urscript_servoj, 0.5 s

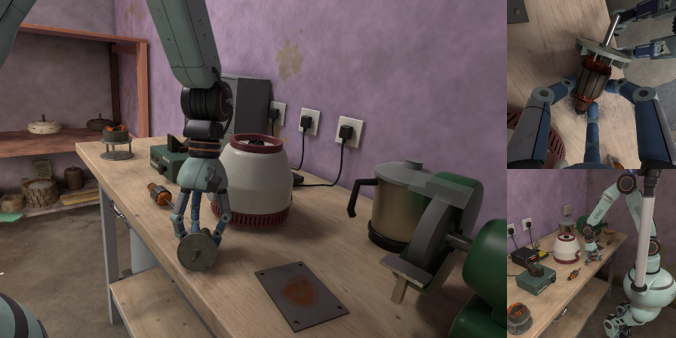R joints -27 18 126 -18 41 -101, 305 124 30, -9 -21 -97, -80 60 -5, 40, tips 0 -31 153, 22 15 147, -21 15 147. Torso joints 272. Camera 148 -345 342, 46 83 -33, 89 -45 9
servoj([-0.4697, 0.3190, 2.1922, -0.3191, 0.7083, -1.7564])
rq_move(183)
set_thumb([0.000, -0.031, 0.153])
set_index([0.022, 0.015, 0.147])
set_middle([-0.021, 0.015, 0.147])
set_torso([0.272])

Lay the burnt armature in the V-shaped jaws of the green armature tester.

servoj([-0.4717, 0.2768, 2.1857, -0.2990, 0.7543, -1.7785])
rq_move(210)
set_thumb([0.000, -0.010, 0.147])
set_index([0.020, 0.000, 0.143])
set_middle([-0.021, 0.001, 0.144])
